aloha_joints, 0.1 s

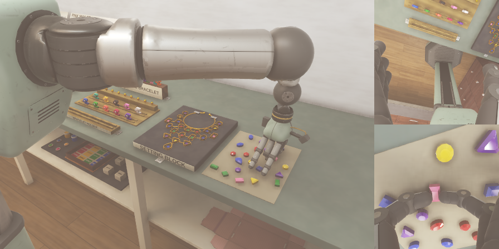R joints 89 70 -113 75 -69 7 -59, 462 -574 7, -5 2 -100, -90 42 6, 7, tips 0 -15 129, 23 95 136, 0 10 131, -23 95 136. L joints 152 5 -140 72 -84 69 -139, 542 141 495, 0 0 -100, 0 -100 0, 126, tips 0 76 145, 23 -74 147, 0 -74 147, -23 -74 147. Torso joints 728. Base. Camera -313 -558 589, 80 29 -53, 33 -94 -1
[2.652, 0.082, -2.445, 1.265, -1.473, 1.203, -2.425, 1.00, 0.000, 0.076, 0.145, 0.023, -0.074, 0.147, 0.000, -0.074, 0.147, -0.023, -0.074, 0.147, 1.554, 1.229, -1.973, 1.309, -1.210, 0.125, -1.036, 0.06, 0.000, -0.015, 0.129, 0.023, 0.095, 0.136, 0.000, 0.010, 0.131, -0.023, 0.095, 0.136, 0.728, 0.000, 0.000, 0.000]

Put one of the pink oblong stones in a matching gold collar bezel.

[2.653, 0.083, -2.445, 1.266, -1.473, 1.203, -2.425, 1.00, 0.000, 0.076, 0.145, 0.023, -0.074, 0.147, 0.000, -0.074, 0.147, -0.023, -0.074, 0.147, 1.563, 1.233, -1.969, 1.316, -1.222, 0.123, -1.035, 0.00, 0.000, -0.011, 0.127, 0.023, 0.096, 0.136, 0.000, 0.006, 0.128, -0.023, 0.095, 0.135, 0.728, 0.000, 0.000, 0.000]
